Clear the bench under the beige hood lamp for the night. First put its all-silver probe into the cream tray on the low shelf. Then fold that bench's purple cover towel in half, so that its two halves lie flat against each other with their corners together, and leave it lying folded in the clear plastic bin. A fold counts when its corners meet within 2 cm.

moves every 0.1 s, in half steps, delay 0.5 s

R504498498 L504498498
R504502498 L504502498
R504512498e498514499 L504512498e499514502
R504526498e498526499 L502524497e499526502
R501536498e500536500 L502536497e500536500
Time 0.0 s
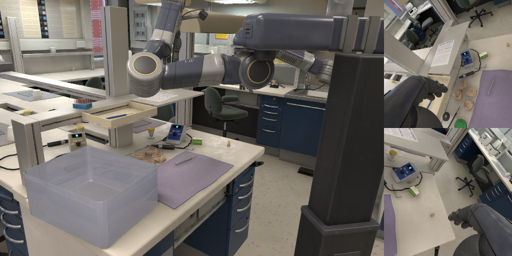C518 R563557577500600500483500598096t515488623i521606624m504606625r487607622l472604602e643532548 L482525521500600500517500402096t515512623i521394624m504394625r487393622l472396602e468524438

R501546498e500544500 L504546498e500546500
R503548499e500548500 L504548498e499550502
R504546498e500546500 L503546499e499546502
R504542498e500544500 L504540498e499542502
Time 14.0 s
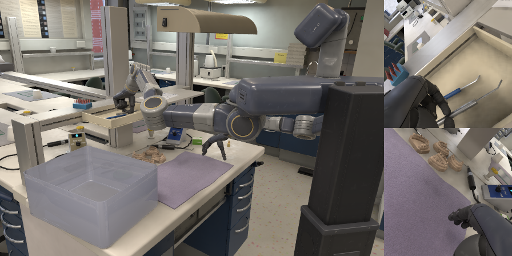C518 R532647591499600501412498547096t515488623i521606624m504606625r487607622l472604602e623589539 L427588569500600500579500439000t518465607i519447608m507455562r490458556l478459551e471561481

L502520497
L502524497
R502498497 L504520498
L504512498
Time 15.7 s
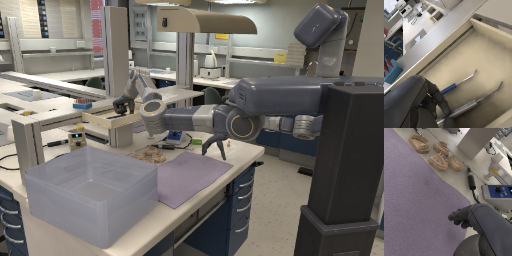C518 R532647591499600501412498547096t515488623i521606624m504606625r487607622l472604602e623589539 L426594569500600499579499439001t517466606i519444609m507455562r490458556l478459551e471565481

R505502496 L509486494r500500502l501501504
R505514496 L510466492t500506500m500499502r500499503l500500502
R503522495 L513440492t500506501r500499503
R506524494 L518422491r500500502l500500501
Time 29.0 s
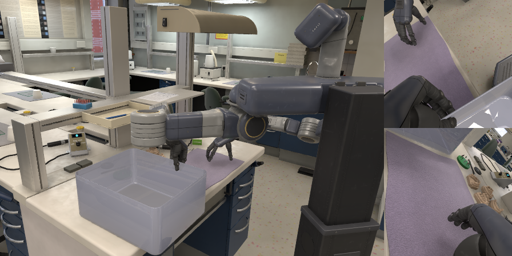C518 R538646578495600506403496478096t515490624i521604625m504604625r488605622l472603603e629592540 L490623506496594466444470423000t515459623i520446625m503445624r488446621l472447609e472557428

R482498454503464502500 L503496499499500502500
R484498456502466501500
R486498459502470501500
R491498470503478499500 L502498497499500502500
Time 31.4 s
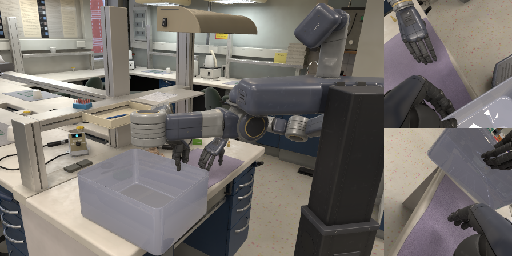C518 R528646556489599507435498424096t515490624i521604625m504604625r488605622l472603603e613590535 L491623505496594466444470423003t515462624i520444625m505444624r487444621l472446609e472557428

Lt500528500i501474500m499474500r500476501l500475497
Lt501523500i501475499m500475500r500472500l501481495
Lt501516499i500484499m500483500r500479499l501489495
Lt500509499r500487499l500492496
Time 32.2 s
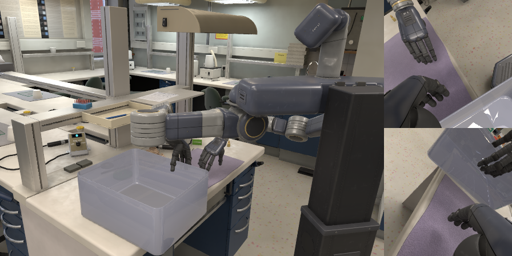C518 R528646556489599507435498424096t515490624i521604625m504604625r488605622l472603603e613590535 L491623505496594465444469423093t515506624i521398625m504398625r487400622l472403606e472557428

hold
L501490498
L501466498e501478503
L501444506503500499500e501468506
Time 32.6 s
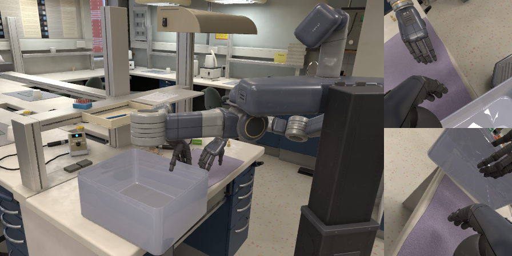C518 R528646556489599507435498424096t515490624i521604625m504604625r488605622l472603603e613590535 L491623506496594465444469423096t515510624i521396624m504396626r487395622l472397603e472557428

L502430526508500498500
L501438549516502498500
L495468576524504497500
L493496594529504496500e482534548
L493510601531502494500e483542551
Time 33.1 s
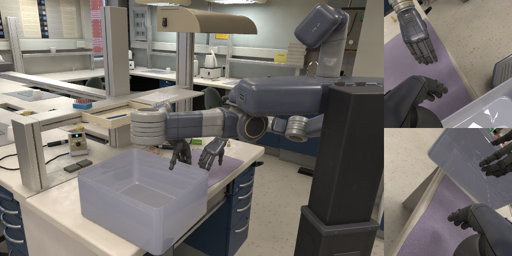C518 R528646556489599507435498424096t515490624i521604625m504604625r488605622l472603603e613590535 L491620506496594465444469423096t515510624i521396625m504396626r487395622l472397603e472555428

L494518599529502496500e487548556
Re499494502 L495528598526502498500e490550558
L494538595520502499500e493548568
L495546593e496536582
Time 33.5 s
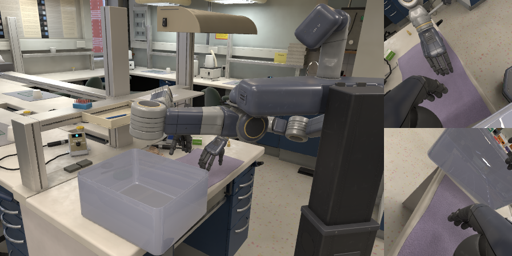C518 R528646556489599507435498424096t515490624i521604625m504604625r488605622l472603603e613590535 L490609516497597476442479421096t515510624i521396625m504396626r487395622l472397603e470554433

L496556589504500501500e501532585
L495562586e507532587
L496564582e514536587
L496566582e521534591
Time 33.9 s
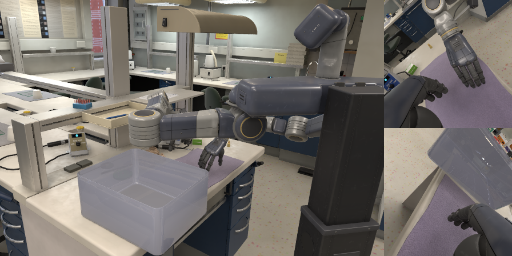C518 R528646556490599507435499424096t515490624i521604625m504604625r488605622l472603603e614589536 L488613539501600497441498420096t515510624i521396625m504396625r487395622l472397603e467563445

L496564582
L497564580
L498556571
L499542552
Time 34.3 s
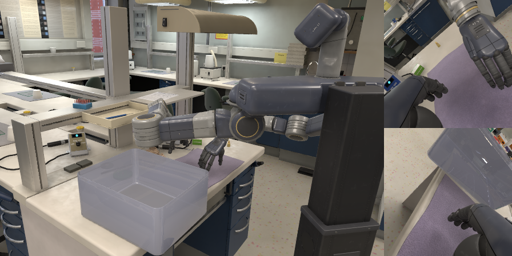C518 R528646556489599507435498424096t515490624i521604625m504604625r488605622l472603603e614589536 L487624560501600501440502420096t515510624i521396625m504396625r487395622l472397603e467570463

L498526532
L501510513
L502500501
hold
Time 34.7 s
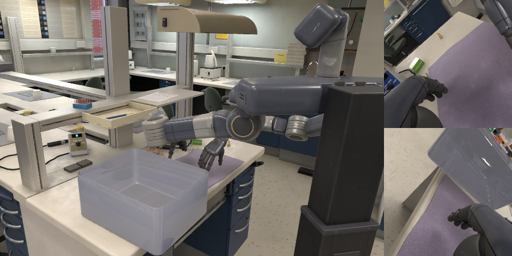C518 R528646556489599507435499424096t515490624i521604625m504604625r488605622l472603603e614589536 L485639578501600501440502420096t515510624i521396625m504396625r487395622l472397603e473578482

hold
R504516498 L502514497
R502530497 L502530497
R503534495 L503534499
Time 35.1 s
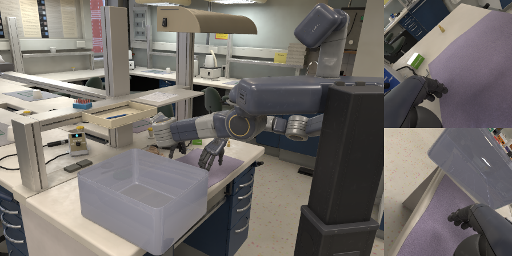C518 R528646556489599507435498424096t515490624i521604625m504604625r488605622l472603603e614589536 L485646586501600501440502420096t515510624i521396625m504396625r487395622l472397603e479581491

R503530495 L503530499e512510515
R502526497 L504524498
R504520498 L502520497
R504510498
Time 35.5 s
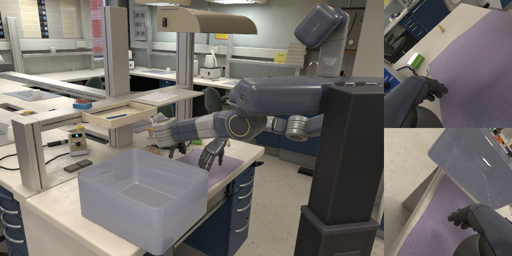C518 R528647556489599507435498424096t515490624i521604625m504604625r488605622l472603603e614589535 L485647586501600502440502420096t515510624i521396625m504396625r487395622l472397603e479582491

L502506497
R504504498
Lm500499500
Ri501501500
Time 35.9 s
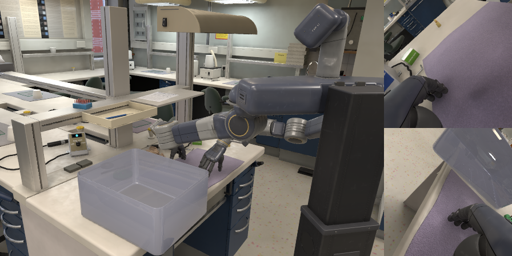C518 R528655556489599507435498424096t515490624i521604625m504604625r488605622l472603603e611592533 L485655586501600502440502420096t515511624i521396625m504396625r487395622l472397603e482585493

Rt501503501i500495501m500496500r500496500l500499501 Lt501495501i500506501m499504500r500504500l500503502
Rt501511501i500488501m500488500r500488500l500493504 Lt500488501i500515501m500512500r500512500l501509504
Rm500488500r500488500l501492504 Lt500489501r500512500l501509504
Rt501513500m500488500r500488500l501490504 Lt500484501i500512500m500512500r500512500l500507503
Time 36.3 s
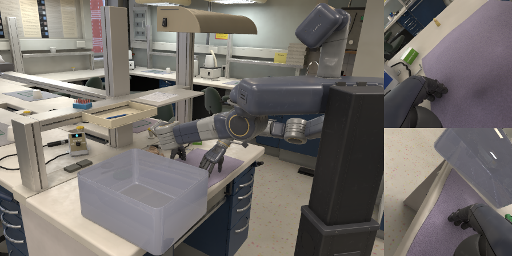C518 R528655555489599507435499424096t514489623i521604625m504604625r488605622l472603603e611592533 L485655586501600502440502420096t515511623i521396625m504396625r487395622l472397603e482585494

Rt501512500i501491499m500488500r500488500l500489503 Lt501485501i500512500m500512500r500512500l500509503
Rt501514500i501489500m500488500r500488500l500490502 Lt501493501i500512500m500512500r500512500l500516502
Rt501515500i500489500m500488500r500488500l500487501 Lt501500500i500512500m500512500r500512500l500515501
Rt501514500i500487500m500488500r500488500l500488500 Li500512500m500512500r500512500l500511500
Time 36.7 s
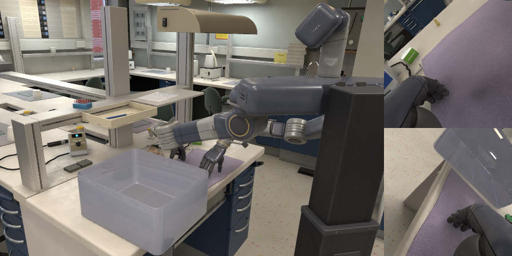C518 R528655555489599507435498424089t514493624i520598626m504596625r488596622l472598606e611592533 L485655586500600502440502420089t515508624i521405625m504403625r487403622l472403606e482585494

R504506498t501513500i500488500m500488500r500488500l500489500 Li500512500m500512500r500512500l500511500
Rt501512500i501488500m500488500r500488500l500490500 L501506496i500512500m500512500r500512500l500511500
Rt501511501i501488500m500489500r500495500l500490500 Li500513500m500512500r500505500l500510500
Rt502510501i501488500m500495500r500494500l500495500 Lt500490501i500504499m500502499l500501500
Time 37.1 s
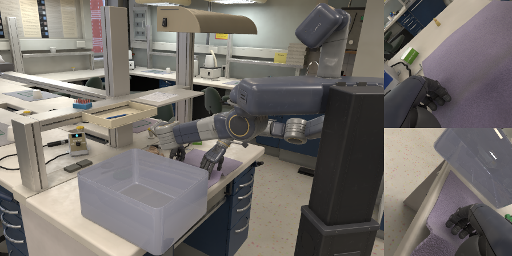C518 R528655556489599507435498424061t514507624i521587625m504580625r488580622l473583609e611591533 L485655586500600502440502420069t515501624i521419625m504417625r487420622l473421610e482585494

Rt502511500i500487500m500497500l500496500 Lt501472500i500510497m500504498r500501500l500499500
Rt502508498i500495499m500497499r500495500l500496500 Lt502457495i500516494m500507497r500503500l500500499
Rt503523493i500488496m500490497r500494500l500493500 Lt502456491i499519494m500510497r500504500l500502500
Rt505534487i499482494m501487496r500494500l500494500 Lt502465488i499519494m500514497r500510500l500509500
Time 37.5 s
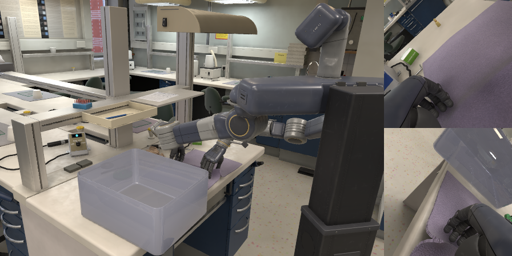C518 R528655556489599507435498424035t513519624i521574626m504565625r488566622l472568610e611591533 L485655587501600502440502420056t516502624i521431626m504431626r487434622l472434609e482585494

Rt505533486i499481493m501489496 Lt502473489i499520494m500513497r500511500l500511500
Rt504525489i499485495l500498500 Li500519494m500511498r500511500l500511500
Rt503519492i500490497m500492498r500497500l500497500 Lt502479491i500519494m501511498r500508499l500508500
Rt502513495i501493498m500493498 Lt502481493i501518495m501510498r500507499l501507500
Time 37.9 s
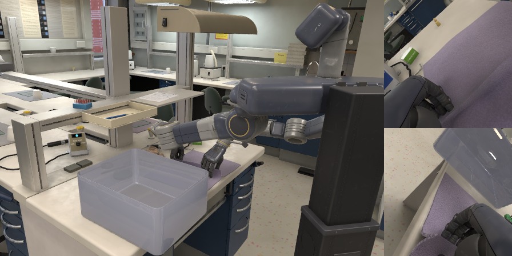C518 R528655555489599507435498424017t514530623i521565625m504559624r488560622l472562610e611591533 L484655586501600502440502420017t517472623i521442623m504438623r487436622l472434609e482585493

Rt502508498i501495499m500493499r500497500l500497500 Lt502486496i503515497m501508499
Rt501505499i500497500m500494499r500497499l500497500 Lt501490497i502512497m500508498
Rt500502500i500498500m500495499 Lt499491498i499510497m500507499
Rt500502500i500499500m500495499r500497500 Lt499492499i499508497
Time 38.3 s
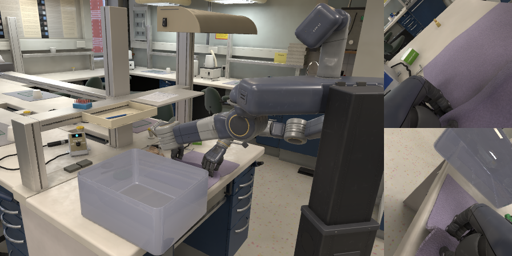C518 R528655556489599507435498424004t515539622i520558623m505556624r488556622l472558610e611592533 L485655587501600502440502420004t515466621i517447623m504446623r487447622l472446609e482586493

Rt500501500m500496499r500498500l500499500 Lt499493499i499507498m500505499
Rt500501500
Rt500500501i500500501 Lt499492498i499504498m500503499
Lt499493499i499504499
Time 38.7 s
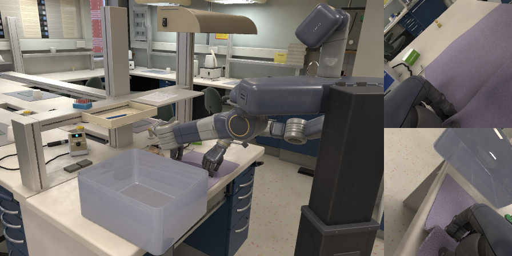C518 R528655555489599507435498424005t515537623i521558624m504555625r487553622l472554610e611592533 L485654587501600503440503420005t517471623i521451625m504451625r487453621l473451609e482585494

Rt500499500i500501500m500497499l500499500 Lt499494499i499503499m500502500
Rt500502500i500499500m500496499r500498500l500498500 Lt499493499i500504499
Rt500506498i500497499m501495498 Lt499488498i499506498m501503499
R506506499t501510497i500495498m501494498 Lt500485496i499507497m501504498
